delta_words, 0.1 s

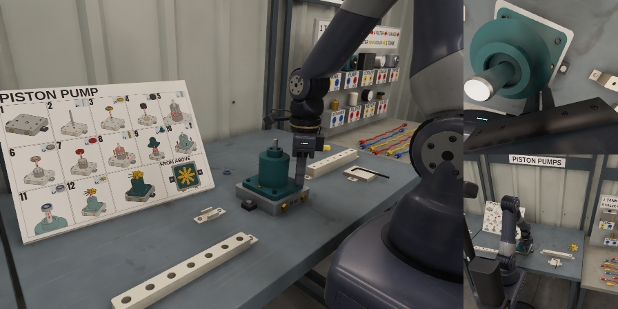R 167 297 651, 0 100 -1, 20 1 98, 8. Base. Camera 352, 0 34 94, 100 -1 0

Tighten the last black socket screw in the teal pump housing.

R left 1 up 1 near 1 cw 24 close 8 B500500500
